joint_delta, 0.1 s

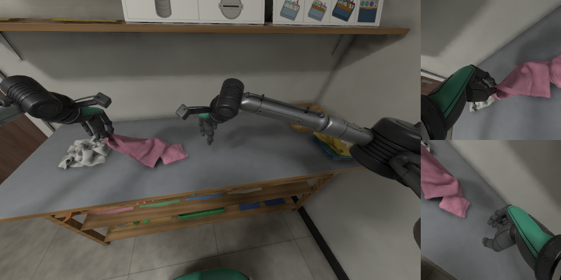R joints 85 42 -75 113 52 -79 58, 524 -64 950, 0 0 -100, 98 20 0, 35, tips 15 21 125, 21 72 126, 4 72 125, -13 72 122, -28 75 109. L joints 77 66 -64 112 55 -74 51, 558 274 963, 3 1 -100, -99 -11 -3, 0, tips 16 -50 123, 25 -60 126, 3 -50 123, -12 -51 122, -28 -52 109. Torso joints 226. Base. Head -9 34. Camera 151 -13 1282, 73 -12 -68, -15 -99 2

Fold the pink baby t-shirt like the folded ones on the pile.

R492439487476471490524500t500500500i500500500m500500500r500500500l500500500 Lt503471483i495520491m502505497r500500500l500500500 B500500500 E499500
